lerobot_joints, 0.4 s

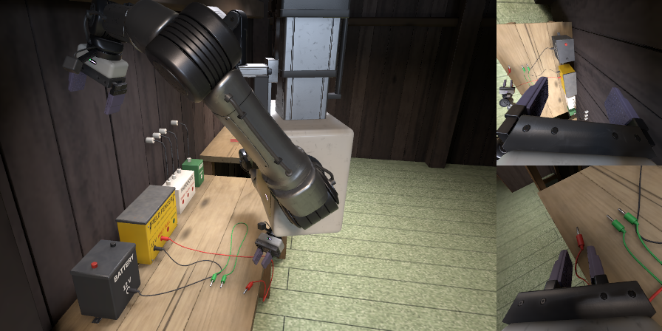R joints 4 60 -108 118 -90 -50 -73, 62 -179 69, 58 65 -48, 75 -67 0, 28. L joints 146 21 -110 91 125 -74 125, 486 31 735, 38 -18 -91, 79 -45 42, 94. Torso joints 558. Base. Camera 243 834 887, -12 -91 -39, -99 13 0
{"right_j1.pos": 3.7, "right_j2.pos": 60.1, "right_j3.pos": -108.4, "right_j4.pos": 118.3, "right_j5.pos": -90.1, "right_j6.pos": -50.1, "right_j7.pos": -73.3, "right_grip.pos": 29, "left_j1.pos": 145.7, "left_j2.pos": 20.6, "left_j3.pos": -110.4, "left_j4.pos": 91.2, "left_j5.pos": 125.4, "left_j6.pos": -73.7, "left_j7.pos": 125.1, "left_grip.pos": 100, "t1.pos": 558.0, "forward.pos": 0.0, "left.pos": 0.0, "turn_left.pos": 0.0}

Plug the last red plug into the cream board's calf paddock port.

{"right_j1.pos": 8.1, "right_j2.pos": 54.5, "right_j3.pos": -105.9, "right_j4.pos": 114.7, "right_j5.pos": -84.2, "right_j6.pos": -41.9, "right_j7.pos": -76.4, "right_grip.pos": 29, "left_j1.pos": 145.7, "left_j2.pos": 20.6, "left_j3.pos": -110.4, "left_j4.pos": 91.2, "left_j5.pos": 125.4, "left_j6.pos": -73.7, "left_j7.pos": 125.2, "left_grip.pos": 100, "t1.pos": 558.0, "forward.pos": 0.2, "left.pos": -0.1, "turn_left.pos": 0.0}
